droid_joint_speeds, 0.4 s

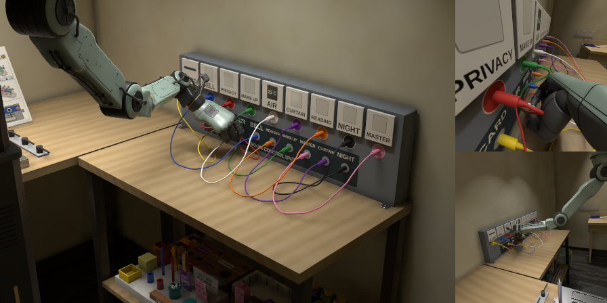R joints -28 39 48 -47 -81 131, 767 170 850, 52 2 -85, 4 -100 0, 0, tips 19 48 125, 25 65 129, 8 54 76, -13 52 68. Torso joints 666. Camera -502 -1262 1620, 60 70 -39, 75 -66 0

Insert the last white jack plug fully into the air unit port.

[-0.03, -0.22, 0.42, 0.02, -0.16, -0.12, 1.00, -0.008, -0.067, 0.030, -0.015, 0.070, 0.033, 0.000, 0.000, 0.018, 0.000, -0.008, 0.023, 0.000]
